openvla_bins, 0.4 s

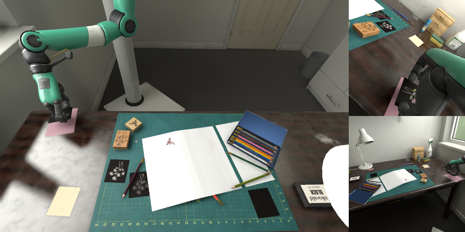R -442 -12 699, -2 65 76, 26 74 -62, 34, tips 22 20 141, 23 95 142, 9 55 81. Camera 1341, 3 -65 -76

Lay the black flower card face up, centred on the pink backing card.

122 138 140 129 131 130 42 128 128 128 128 128 128 128 128 128
